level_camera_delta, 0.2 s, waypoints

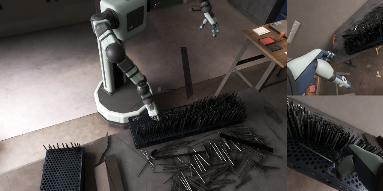R 133 1099 771, 42 91 7, 15 1 -99, 4, tips 14 27 90, 15 52 91, 5 36 62, -8 34 55. L 403 752 1139, 0 100 0, -73 0 68, 81, tips 13 10 103, 18 -89 104, 3 -89 105, -11 -90 102. Base. Camera 1161, 3 76 65, 100 -4 0

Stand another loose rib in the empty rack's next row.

R503504501499501500501t500499500i500501500m500500500r500500500 L500500500500500500500 B500500500
